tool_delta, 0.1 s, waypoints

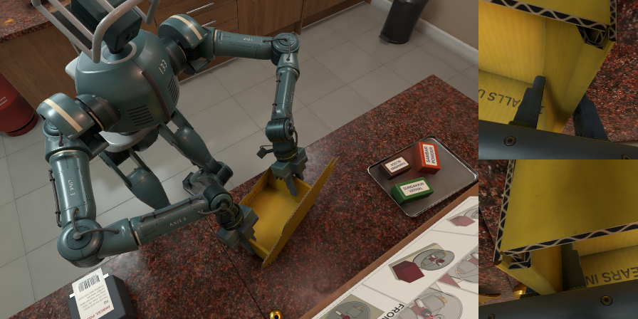R 0 824 242, 40 86 -32, 62 0 79, 9. L 143 808 417, 30 86 -41, 67 12 73, 31. Base. Camera 849, -4 84 55, 100 5 0

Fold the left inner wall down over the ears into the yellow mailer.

R503500505498500500496 L508515507486498500493 B500500500
